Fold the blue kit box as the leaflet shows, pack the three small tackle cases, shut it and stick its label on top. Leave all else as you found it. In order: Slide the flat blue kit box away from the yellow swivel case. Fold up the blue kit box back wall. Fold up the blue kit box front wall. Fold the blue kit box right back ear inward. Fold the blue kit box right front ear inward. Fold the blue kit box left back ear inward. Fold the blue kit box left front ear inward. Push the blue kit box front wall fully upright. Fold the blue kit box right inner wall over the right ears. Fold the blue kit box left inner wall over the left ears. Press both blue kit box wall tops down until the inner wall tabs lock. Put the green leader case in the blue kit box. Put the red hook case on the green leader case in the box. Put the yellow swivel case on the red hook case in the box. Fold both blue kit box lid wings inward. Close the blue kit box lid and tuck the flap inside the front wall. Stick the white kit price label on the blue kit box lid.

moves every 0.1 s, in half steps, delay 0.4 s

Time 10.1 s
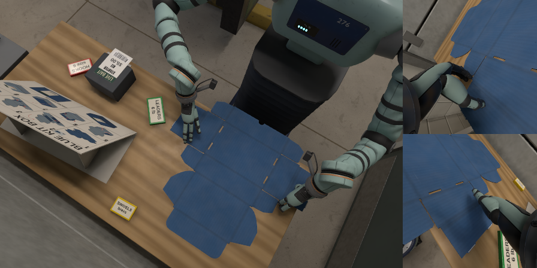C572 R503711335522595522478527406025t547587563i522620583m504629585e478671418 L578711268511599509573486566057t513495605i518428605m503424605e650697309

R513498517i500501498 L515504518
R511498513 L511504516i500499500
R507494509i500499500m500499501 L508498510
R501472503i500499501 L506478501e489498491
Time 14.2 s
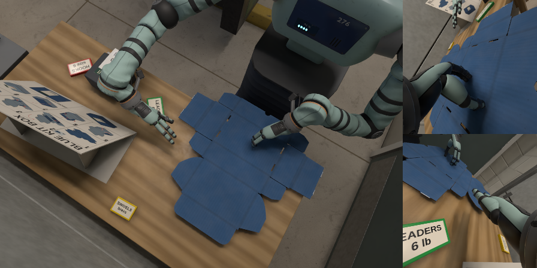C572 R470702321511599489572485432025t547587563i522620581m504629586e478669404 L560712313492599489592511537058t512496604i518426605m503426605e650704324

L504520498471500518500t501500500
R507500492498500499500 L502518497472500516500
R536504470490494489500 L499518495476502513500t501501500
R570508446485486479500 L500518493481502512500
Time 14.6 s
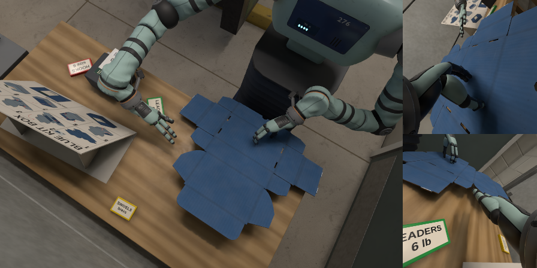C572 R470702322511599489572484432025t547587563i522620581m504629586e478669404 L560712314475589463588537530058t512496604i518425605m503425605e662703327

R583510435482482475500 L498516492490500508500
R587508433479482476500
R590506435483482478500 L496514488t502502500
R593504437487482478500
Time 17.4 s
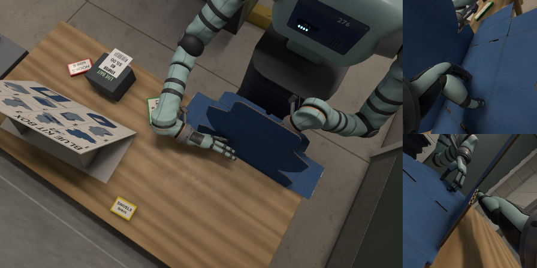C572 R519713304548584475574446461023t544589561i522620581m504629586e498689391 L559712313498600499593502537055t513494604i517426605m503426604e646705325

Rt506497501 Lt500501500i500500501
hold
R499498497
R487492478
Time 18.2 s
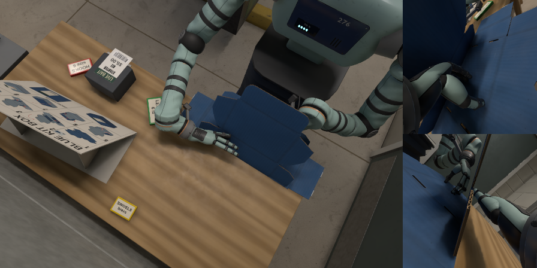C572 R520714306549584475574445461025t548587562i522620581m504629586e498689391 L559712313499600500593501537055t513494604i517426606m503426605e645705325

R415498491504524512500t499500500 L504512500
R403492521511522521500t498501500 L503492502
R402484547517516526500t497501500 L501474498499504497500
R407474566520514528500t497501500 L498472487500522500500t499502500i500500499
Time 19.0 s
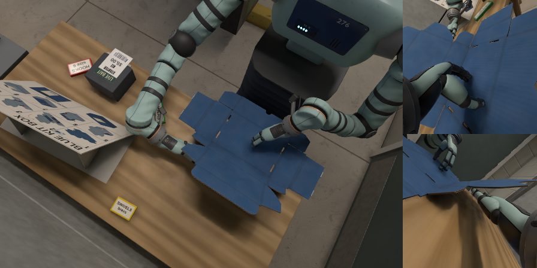C572 R489712302530593477574462444026t548586563i522620581m504629586e487677390 L559709312500600500594500533056t513495604i517426606m504426605e644704322

R548488596502510501500 L494496466500552500500e490472459
R575492601499510497500 L493496468501552503500e483472458
R580494599498510496500e526516620 L493498468501550503500e480472463
R586500591496510495500e538516609 L495512476500536500500e481484482
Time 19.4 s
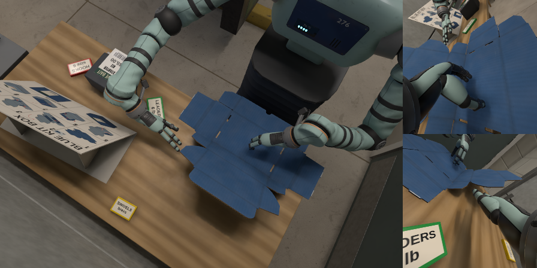C572 R472706319512599489572484433026t547587563i522620581m504629586e479671402 L558708306500600500600500500058t513496604i517426605m503425605e645698311

R592506580495508492500e547518600 L500524488498520499500
R601516569492508490500 L502528497498510499500
R608522562490508489500 L503526499
R611524557488506488500 L503516499
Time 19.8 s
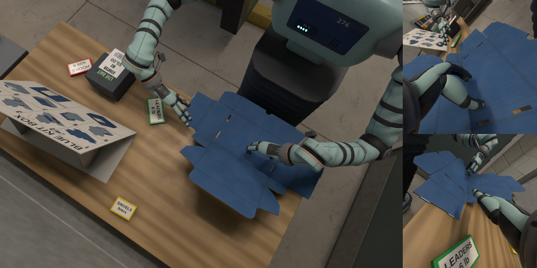C572 R485704340510599488566484427026t547587563i522620581m504629586e482674430 L556707299499600500592501461058t513496604i517425605m503425605e641692302

R611526552488506488500e602536570 L503516499
R610526549490508489500e617532570
R605524546489508491500e624520565 Lm500499501
R590524528489508491500e615516545 Lt500499501i501500501
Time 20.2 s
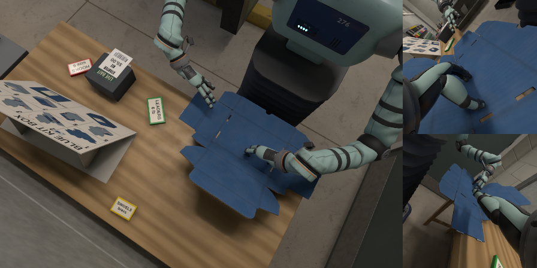C572 R510708358514597480559475424026t547587563i522620581m504629586e500680456 L555712297499600500588500452058t512496604i517425605m503426605e640692302

R577530511489506491500e602514524
R572546515494504494500
R568560527 Lm500499501
R554568516
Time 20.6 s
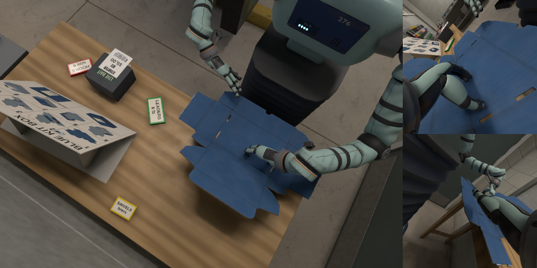C572 R531713367519594471553465423026t547587563i522620581m504629586e521685467 L555712297499600500588500452058t512497604i517426605m503426604e640692302

R537566496e541514485 Lt501500500
R517540491e523514486 L503518499m500499501
R505512496e506506494
Re497500501 Li501499499m500498501
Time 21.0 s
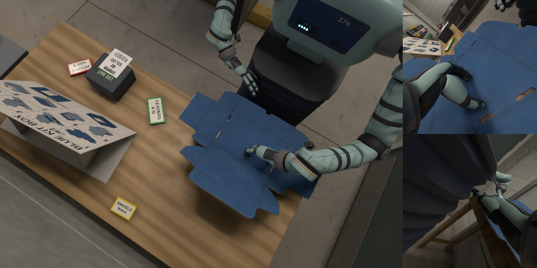C572 R548724371521591465549459423026t547587563i522620581m504629586e543686472 L555712297499600500588500452058t513496605i517426606m503426605e640692302

hold
R497496493
R489496475
R483496455e482532464 Li500501501
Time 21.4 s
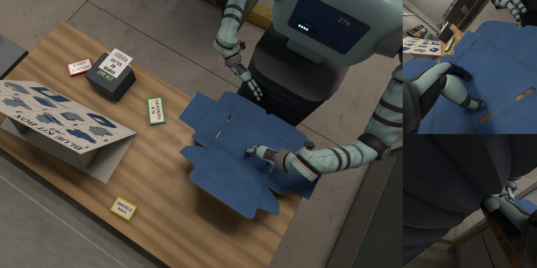C572 R553733371521591465549459423026t547587563i522620581m504629586e549688470 L555712297499600500588501452058t513496605i517426606m503426605e640692302

R481496447e480536455
R483492450e478530459 Li499501500
R496474467e487516476 Lm501498502
R510454483e496506491
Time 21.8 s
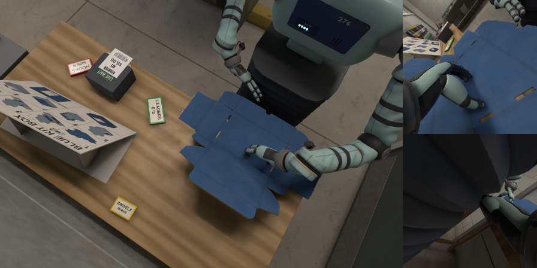C572 R552733369521591466549459423026t547587563i522620581m504629586e547689469 L555712297499600499588500452058t512496605i518425605m503426605e640692302

R507444488m500501499e494504494
R500444484m500501498 Lm500497502
R491448476m499503496
R482452468
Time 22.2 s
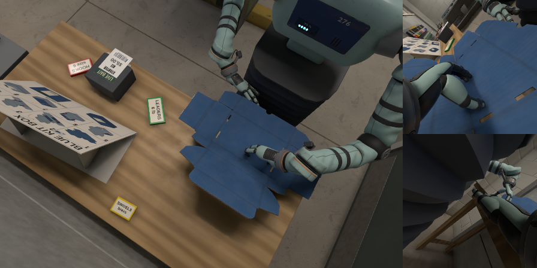C572 R549729359521592466549460423025t547587563i522620581m504628587e543696460 L555712297499600499588500452058t513496605i518425605m504426605e640692302

R477460461m498503496
R473472456e463518452
R470484452e467518450
R470494449e469516451 Lm501496502
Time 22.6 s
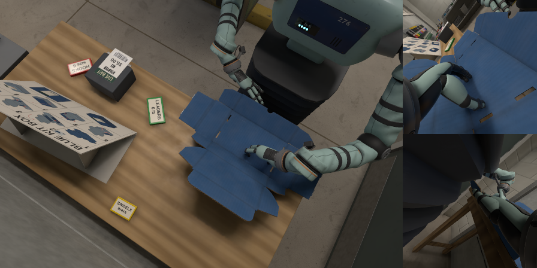C572 R548719355521592466549460423024t547587563i522620581m505627588e537698456 L555712297499600499588500452058t512496605i517425605m503426605e640692302

R469510451m495507493e476512455
R471520455m492506494e484510460 Lt502500500
R477524465m491505495e494508471
R483524474m490503496
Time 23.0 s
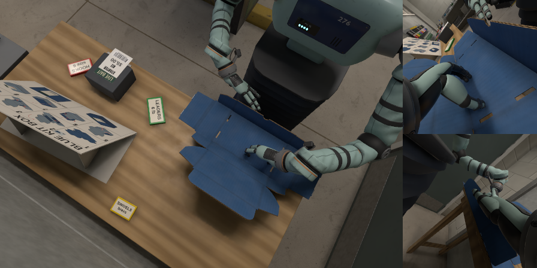C572 R542714346521592466550460423023t547587563i522620581m509624590e528701445 L555712297499600499588501452058t512496605i517426605m503426605e640692302

R490516485m492502497
Rm491499500
Rm491498502 Lm500496501
R498500499m490497503
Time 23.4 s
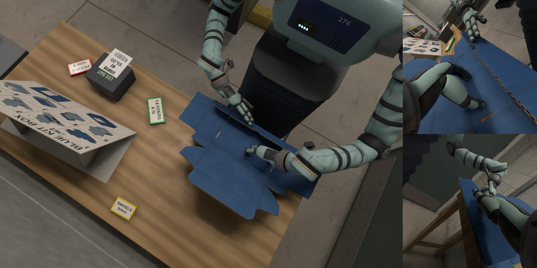C572 R537718338522591465550459424027t547587563i522620581m507633580e526703439 L555712297499600499588501452058t513496604i517426605m504426605e640692302

R510486515m490497504
R519472535m489497503
R521472550m492497502
R516478556m495497502e517482554 Lm500496502
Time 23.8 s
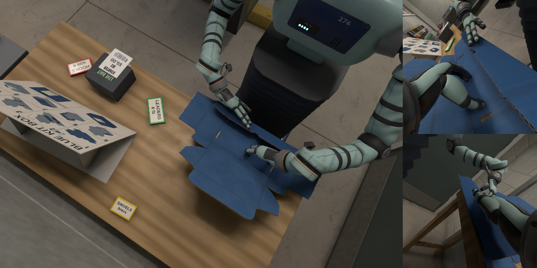C572 R537719337522591464550458424028t547587563i522620581m507634579e526703439 L555712297499600499588501452058t513496604i517426605m503425605e640692302

R493474551501494498500m496499500e487476546
R464466544501486498500m498500498e445466534
R433462534505482503500m499501497e408452517
R409460527509478508500m501501497e386440504 Lt501501500
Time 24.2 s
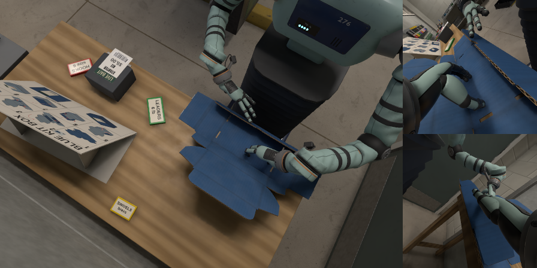C572 R541713346521591465550459423025t547587563i522620581m498629586e528700448 L555712297499600499588500452058t513496604i517426605m504425605e640692302

R395460524515478514500m506503497e377424492
R388460519521480520500m507503497e384416484
R385460517523480521500m506503497e398410476
R394462514521480520500m503503496e418414477
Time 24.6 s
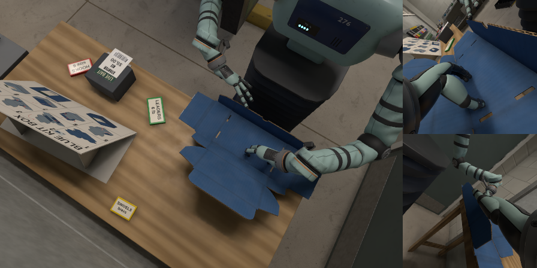C572 R533707354523592468556460428024t547587563i522620581m496626588e517694453 L555712297499600499588501452058t513496604i517426605m504425605e640692302

R437476509513488513500m501502497
R480490502m500502497
Rm500502498 Lm499495502
Rm500503496
